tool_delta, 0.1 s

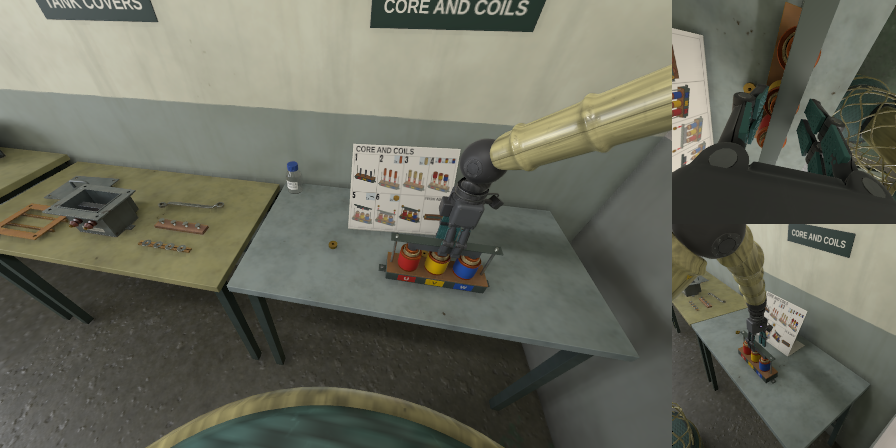R 287 497 461, -1 100 0, -19 0 -98, 50. Base. Camera 642, 0 68 73, 100 0 0

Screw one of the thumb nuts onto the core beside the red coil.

R499500490500499500500 B500500500
